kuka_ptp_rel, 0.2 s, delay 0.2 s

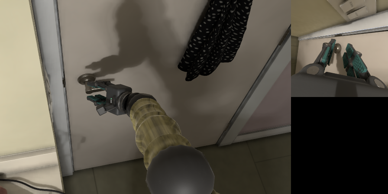R joints 138 26 -49 99 -54 35 -9, 660 -871 1044, 70 -40 -59, 19 -70 69, 34. Torso joints 670. Camera 468 -205 2240, 3 -50 -87, -97 -24 11

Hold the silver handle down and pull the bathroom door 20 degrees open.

PTP_REL {A1 -8.20, A2 -2.65, A3 -1.09, A4 -1.71, A5 9.72, A6 -1.36, A7 -3.57}
GRIP(54.0)
